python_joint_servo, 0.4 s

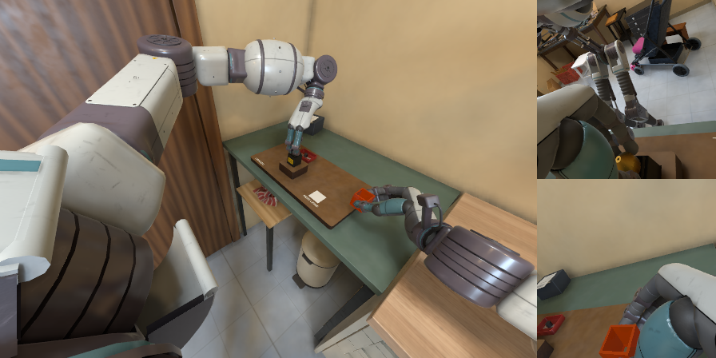R joints 107 35 -92 127 22 -50 134, 616 176 94, 1 82 -57, 100 -1 0, 34, tips 20 29 153, 30 83 154, 6 83 155. L joints 140 64 -116 87 129 -108 -127, 617 469 118, -1 0 -100, 87 49 0, 20, tips 22 -38 153, 34 -77 154, 8 -79 154. Torso joints 420. Base. Camera 193 68 469, 45 60 -66, 80 -60 0
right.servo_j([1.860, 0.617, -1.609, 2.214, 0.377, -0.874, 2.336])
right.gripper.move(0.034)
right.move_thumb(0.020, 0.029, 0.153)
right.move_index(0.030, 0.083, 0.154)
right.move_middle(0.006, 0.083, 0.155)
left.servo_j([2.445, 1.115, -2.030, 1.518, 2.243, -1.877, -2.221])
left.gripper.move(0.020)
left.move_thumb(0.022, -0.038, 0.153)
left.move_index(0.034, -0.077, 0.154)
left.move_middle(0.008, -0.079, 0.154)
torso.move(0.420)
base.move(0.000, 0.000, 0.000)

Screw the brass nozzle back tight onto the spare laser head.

right.gripper.move(0.019)
right.move_thumb(0.024, 0.058, 0.145)
right.move_index(0.029, 0.065, 0.148)
right.move_middle(0.006, 0.071, 0.150)
left.servo_j([2.445, 1.118, -2.028, 1.519, 2.248, -1.874, -2.208])
left.gripper.move(0.023)
left.move_thumb(0.021, -0.036, 0.153)
left.move_index(0.034, -0.079, 0.154)
left.move_middle(0.008, -0.080, 0.155)
